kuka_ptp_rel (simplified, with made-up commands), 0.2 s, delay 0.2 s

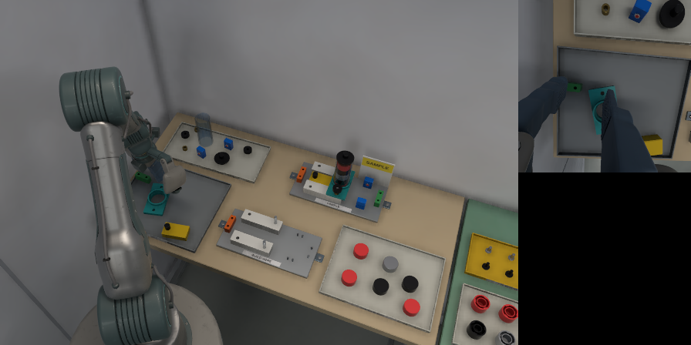R joints -43 37 114 -19 22 -118, 433 340 69, 18 0 -98, -2 -100 -1, 58. Torso joints 249. Base. Camera -148 -421 1261, 50 35 -79, 55 -84 -2

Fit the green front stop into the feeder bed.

PTP_REL {A1 -0.43, A2 1.51, A3 -0.87, A4 -1.50, A5 -0.75, A6 0.47}
